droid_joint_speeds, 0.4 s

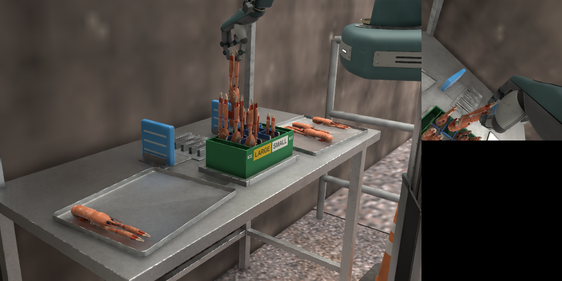R joints 37 21 135 -15 -5, 428 -260 335, -2 -6 -100, 84 -53 2, 14, tips 16 26 124, 16 66 125, 7 45 63. Torso joints 916. Base. Camera 242 1052 522, 18 -93 -32, -98 -19 0

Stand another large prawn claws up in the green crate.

[0.00, 0.10, -0.02, -0.08, 0.00, 1.00, 0.000, 0.000, 0.000, 0.000, 0.000, 0.000, 0.000, 0.000, 0.000, 0.000, 0.000, 0.000, 0.000]
